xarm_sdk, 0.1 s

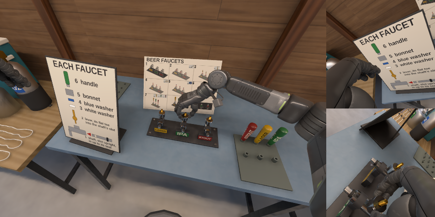R 480 -187 129, 0 -1 -100, 24 97 -1, 20, tips 14 31 123, 24 65 125, 6 66 125, -10 41 63, -21 39 57. L 341 269 423, 0 0 -100, -100 0 0, 96, tips 15 12 123, 21 -106 124, 4 -106 125, -13 -107 122, -28 -104 102. Base. Head -9 45. Camera 72 -13 619, 69 -11 -71, -16 -99 0
right.set_servo_cartesian([480.0, -186.6, 129.3, -179.4, 0.0, 166.4])
right.set_gripper_position(175)
right.move_thumb(14.4, 30.6, 123.2)
right.move_index(23.8, 65.1, 125.0)
right.move_middle(5.6, 65.7, 124.6)
right.move_ring(-9.5, 40.5, 63.3)
right.move_little(-21.1, 39.1, 57.4)
left.set_servo_cartesian([341.1, 269.5, 423.4, -180.0, -0.2, -89.9])
left.set_gripper_position(850)
left.move_thumb(15.1, 12.0, 123.1)
left.move_index(21.1, -105.7, 124.2)
left.move_middle(4.0, -106.2, 125.3)
left.move_ring(-12.5, -106.9, 121.5)
left.move_little(-28.1, -104.4, 102.2)
base.move(0.0, 0.0, 0.0)
head.move(-9.4, 45.5)

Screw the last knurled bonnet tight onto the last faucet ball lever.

right.set_servo_cartesian([479.1, -185.3, 128.3, -179.9, 0.0, 143.3])
right.set_gripper_position(43)
right.move_thumb(19.9, 62.1, 109.7)
right.move_index(21.0, 46.8, 118.2)
right.move_middle(5.2, 48.0, 116.5)
right.move_ring(-9.5, 40.5, 60.7)
right.move_little(-20.0, 39.4, 55.4)
left.set_servo_cartesian([341.7, 269.5, 423.2, -180.0, -0.2, -89.9])
